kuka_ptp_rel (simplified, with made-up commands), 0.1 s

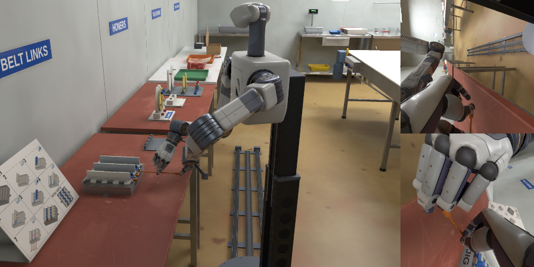R joints 4 15 -33 113 17 -62 -46, 471 -41 52, 48 -15 -86, 29 96 0, 0, tips 16 38 125, 16 54 126, 7 44 69, -10 41 61, -22 40 55. L joints 76 33 -128 112 -38 1 38, 363 -18 50, 47 -49 -73, 72 69 0, 2, tips 17 -35 124, 15 -61 125, 6 -43 74, -10 -40 66, -21 -39 59. Torso joints 878. Base. Camera 610 1558 848, -19 -91 -36, -98 20 0

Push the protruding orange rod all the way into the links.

R: PTP_REL {A1 1.16, A2 0.17, A3 0.36, A4 -0.59, A5 1.06, A6 -0.37, A7 -0.27}
R: SET_thumb({thumb_x -1.0, thumb_y -2.6, thumb_z 0.3})
R: SET_index({index_x -0.9, index_y 2.1, index_z 0.2})
L: PTP_REL {A1 -0.24, A2 -0.31, A3 0.88, A4 -1.28, A5 0.24, A6 1.15, A7 0.02}
L: GRIP(5.7)
